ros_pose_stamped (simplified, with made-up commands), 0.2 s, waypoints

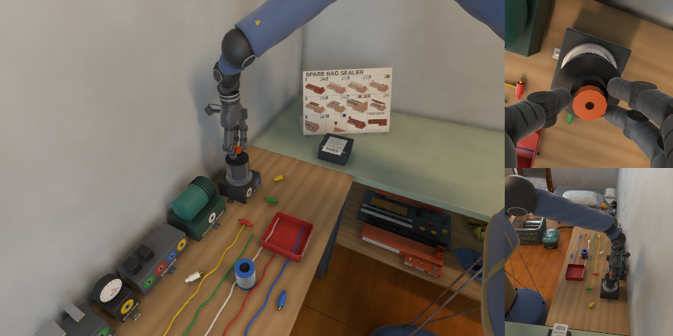R 886 -24 200, 0 0 -100, 34 -94 0, 35, tips 0 -30 176, 15 28 178, -15 27 178. Camera 399 528 725, 46 -61 -64, -82 -57 -5
pose: {position: {x: 0.8862, y: -0.0236, z: 0.1997}, orientation: {x: 0.985, y: 0.175, z: -0.001, w: 0.002}}
gripper: {position: 0.0348}
thumb: {thumb_x: 0.0000, thumb_y: -0.0298, thumb_z: 0.1759}
index: {index_x: 0.0152, index_y: 0.0278, index_z: 0.1780}
middle: {middle_x: -0.0152, middle_y: 0.0272, middle_z: 0.1778}

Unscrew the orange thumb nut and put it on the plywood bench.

pose: {position: {x: 0.8862, y: -0.0237, z: 0.1998}, orientation: {x: 0.985, y: 0.173, z: -0.001, w: 0.001}}
gripper: {position: 0.0381}
thumb: {thumb_x: 0.0000, thumb_y: -0.0308, thumb_z: 0.1757}
index: {index_x: 0.0152, index_y: 0.0293, index_z: 0.1779}
middle: {middle_x: -0.0152, middle_y: 0.0292, middle_z: 0.1778}
